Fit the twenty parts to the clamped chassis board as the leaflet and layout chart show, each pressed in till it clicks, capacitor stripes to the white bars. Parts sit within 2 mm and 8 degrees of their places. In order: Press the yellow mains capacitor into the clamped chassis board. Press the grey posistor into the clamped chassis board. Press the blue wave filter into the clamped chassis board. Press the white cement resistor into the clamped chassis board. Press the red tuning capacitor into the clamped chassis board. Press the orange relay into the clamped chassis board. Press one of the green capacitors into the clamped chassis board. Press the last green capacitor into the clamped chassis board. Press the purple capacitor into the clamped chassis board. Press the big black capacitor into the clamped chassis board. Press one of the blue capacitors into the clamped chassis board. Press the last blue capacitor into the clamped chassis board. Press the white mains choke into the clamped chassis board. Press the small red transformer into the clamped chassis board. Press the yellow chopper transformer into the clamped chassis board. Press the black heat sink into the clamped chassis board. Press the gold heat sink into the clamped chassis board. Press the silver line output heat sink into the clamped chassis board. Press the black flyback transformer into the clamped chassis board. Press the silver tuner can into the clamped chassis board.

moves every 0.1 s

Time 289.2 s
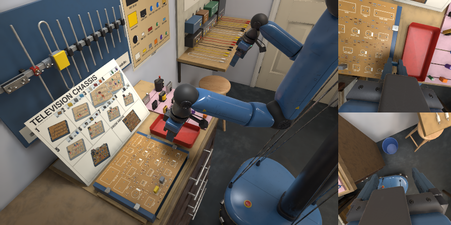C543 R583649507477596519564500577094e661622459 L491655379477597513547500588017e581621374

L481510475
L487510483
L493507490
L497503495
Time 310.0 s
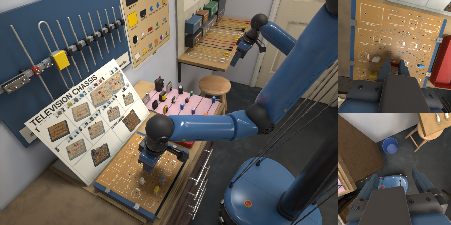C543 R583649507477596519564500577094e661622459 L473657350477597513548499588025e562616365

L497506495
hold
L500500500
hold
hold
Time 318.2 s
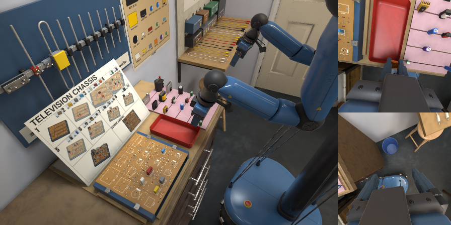C543 R584649507477596519564500577094e661622459 L516655397478597513548499588019e604622372

L475500453
L475500453
L475500453
L475500453
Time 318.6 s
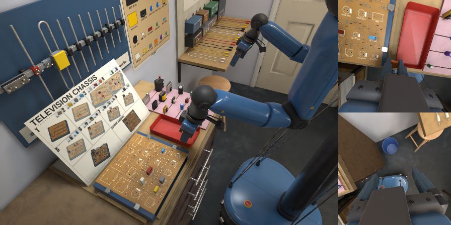C543 R584649507477596519564500577094e661622459 L505655377478597513548499588019e595623375

L475500453
L475501454
L477502457
L479504461
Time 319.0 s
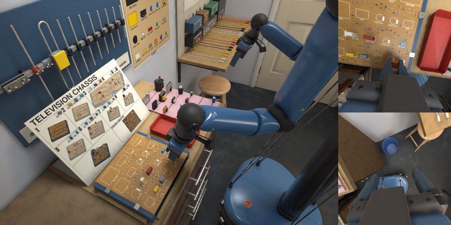C543 R583649507477596519564500577094e661622459 L494656358478597513547499588019e582622371

L483506469
L488507477
L493506485
L496504492
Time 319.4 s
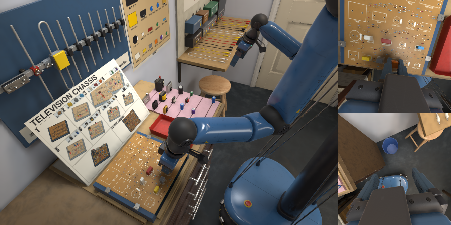C543 R583649507477596519564500577094e661622459 L489658349478597513547499588019e575620367

L498502497
hold
hold
L500501500
L500502500
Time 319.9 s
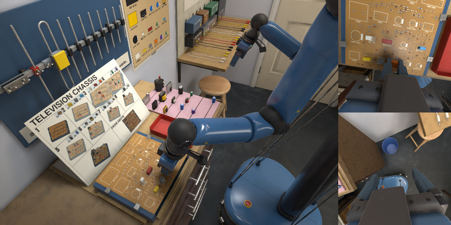C543 R583649507477596519564500577094e661622459 L488659348478597512547500588019e575620367

L500503500
L500504500
L500506500
L500508500
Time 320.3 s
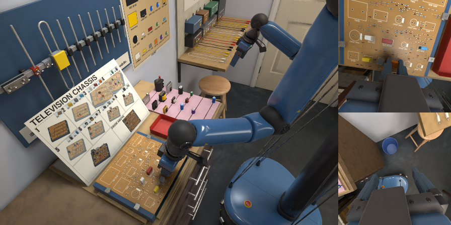C543 R584649507477596519564500577094e661622459 L488660348478597512547500588019e575620367

L500510500
L500512500500500500500
L500511500
L500507500
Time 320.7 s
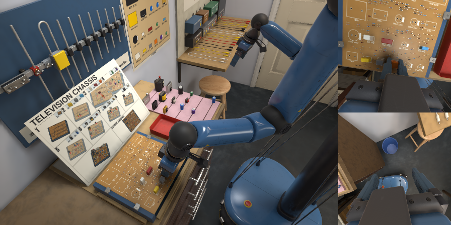C543 R584649508477596519564500577094e661622459 L488662348476596512547500588019e576620367

L500504500
L500500500
L500499500
hold
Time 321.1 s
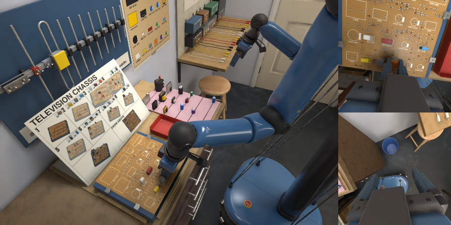C543 R583649507477596519564500577094e661623459 L488662348477597512547500588019e576620367

hold
L500499500500500500510
L500499500500500500508
hold
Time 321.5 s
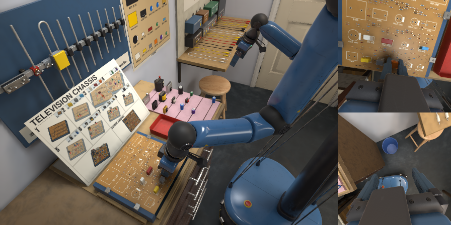C543 R583649507477596519564500577094e661623459 L488662348478597512547500588019e575620367

hold
hold
hold
L501499500
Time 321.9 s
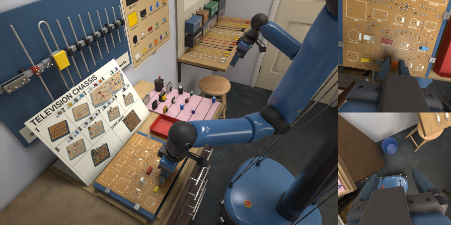C543 R584649507477596519564500577094e661622459 L488661348477597512547500588027e575620367

L500495500
L500489500
L500483500
L501480501
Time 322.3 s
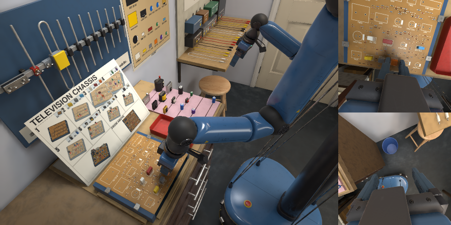C543 R583649507477596519564500577094e661622459 L488656348477597512547500588027e575620367

L503483506
L506487513
L512493521
L516498529
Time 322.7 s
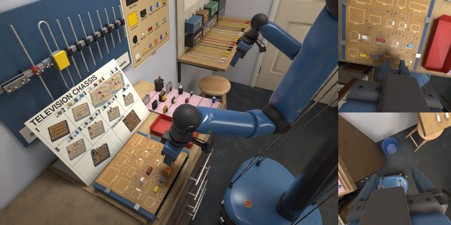C543 R583649507477596519564500577094e661622459 L492651355477597512547500588027e577621369

L520500538
L523500543
L525500545
L524500545
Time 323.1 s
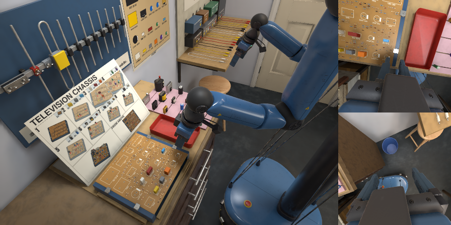C543 R584649507477596519564500577094e661622459 L503651374477597512547500588027e589622374

L524500545
L524501544
L524501545
L524501544
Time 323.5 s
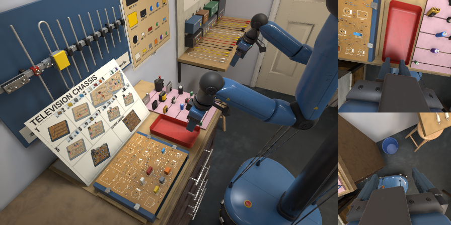C543 R583649507477596519564500577094e661622459 L514651393477597512547501588027e600622374

L522506542
L520513538
L516520530
L512524522
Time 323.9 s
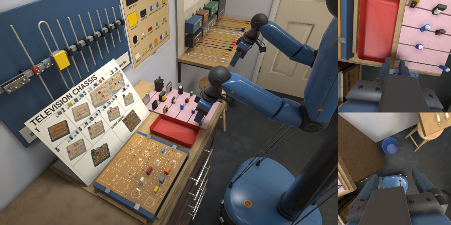C543 R584649507477596519564500577094e661622459 L523658408477597512547501588027e606622370

L507521514
L504514508
L502507504
hold
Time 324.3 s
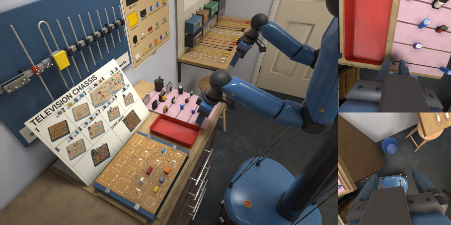C543 R583649507477596519564500577094e661622459 L524663411477597512547500588027e608622368

hold
hold
L500505499500500500496
L500511498
L500513499
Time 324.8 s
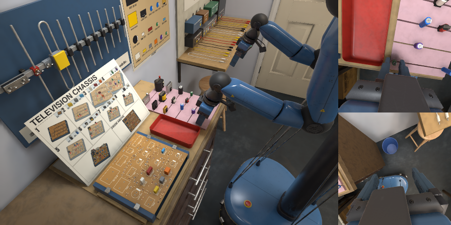C543 R584649507477596519564500577094e661622459 L524665411477597512547500588027e608621368

L500512500
L500507500
hold
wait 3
L500500500500500500477
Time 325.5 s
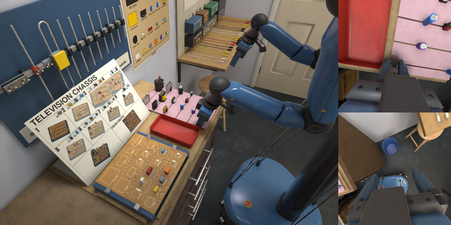C543 R584649507477596519564500577094e661622459 L524669410477597512547500588023e609621368

hold
hold
hold
hold
hold
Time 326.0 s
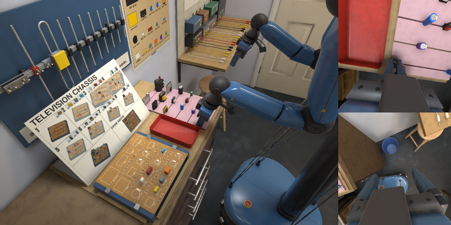C543 R583649507477596519564500577094e661622459 L524669411477597512547500588012e609621368

L500495500
L500488500
L498480497
L495472491
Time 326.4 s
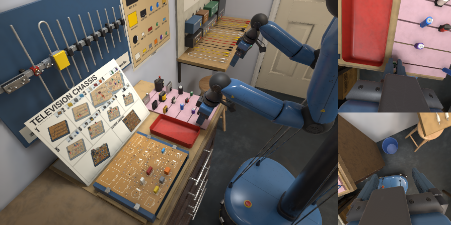C543 R584649507477596519564500577094e661622459 L524664410477597512547500588012e608622368

L491471482
L486477473
L480486465
L476494458
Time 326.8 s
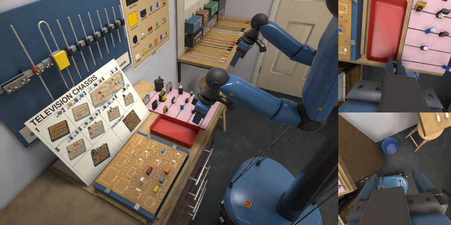C543 R584649507477596519564500577094e661622459 L518654399477597513547499588012e604622372

L474499454
L474501453
L475502454
L477504458
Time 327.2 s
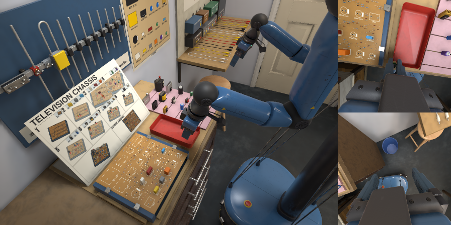C543 R583649507477596519564500577094e661622459 L507654382477597513548499588012e595623375

L481507465
L485510473
L489509481
L494507489
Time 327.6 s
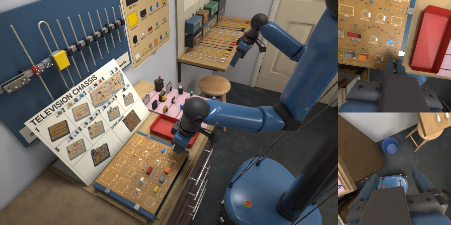C543 R583649507477596519564500577094e661622459 L499658367478597513547499588012e588622373

L497504494
hold
hold
hold
L500501501
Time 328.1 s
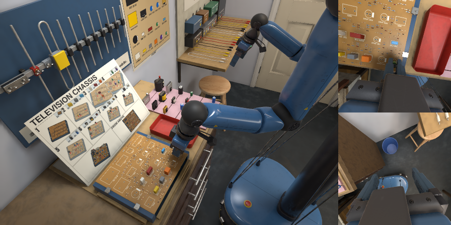C543 R584649507477596519564500577094e661622459 L498659366477597512547500588012e587622373

L501503501
L501504500
L500504500
L500506500
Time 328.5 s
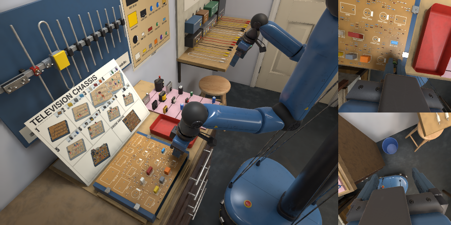C543 R584649507477596519564500577094e661622459 L498660366477597512547500588012e587622373

L500508500
L500510500
L500512500
L500511500
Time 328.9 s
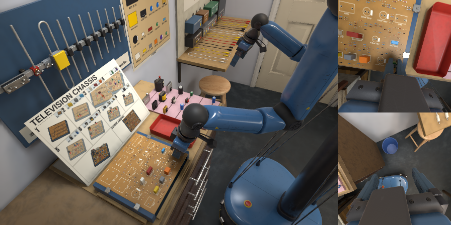C543 R584649508477595519564500577094e661622459 L498661366476596512547501588012e588622373

L500508500
L500504500
L500500500
L500499500
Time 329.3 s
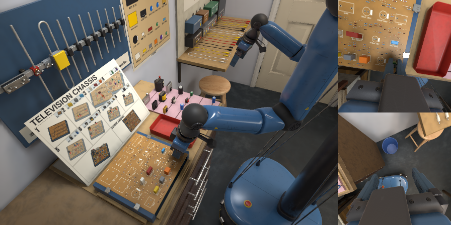C543 R583649507477596519564500577094e661623459 L498661366477597512547500588012e588622373

hold
hold
L500499500500500501511
hold
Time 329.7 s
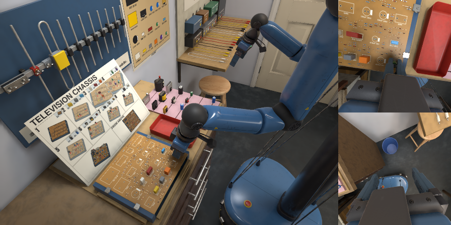C543 R584649507477596519564500577094e661623459 L498661366477597512547500588012e588622373

hold
hold
hold
hold
hold
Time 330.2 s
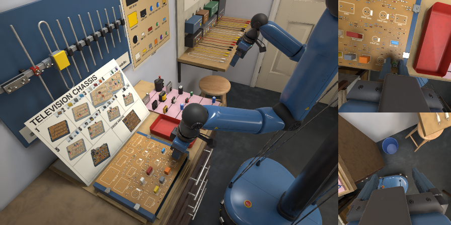C543 R583649507477596519564500577094e661622459 L498661366477596512547500588023e588622373

L500496500
L500491500
L500485500
L501482501
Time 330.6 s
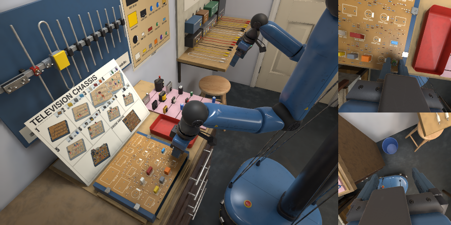C543 R583649507477596519564500577094e661622459 L498659366477597512547500588023e587622373

L502484507
L503489515
L504495525
L506499535
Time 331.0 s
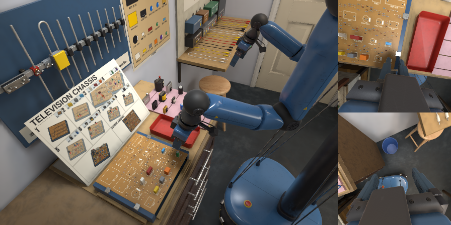C543 R583649507477596519564500577094e661622459 L499652372477596512547500588023e588622374

L508500544
L509500550
L510500553
L510500553
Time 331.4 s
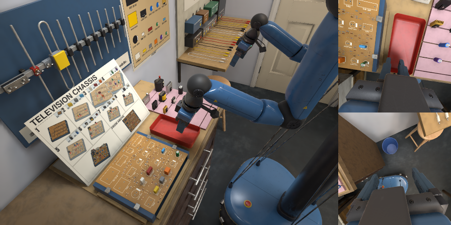C543 R584649507477596519564500577094e661622459 L504652393477597512547501588023e592623375

L510500552
L509500552
L509500553
L509500554
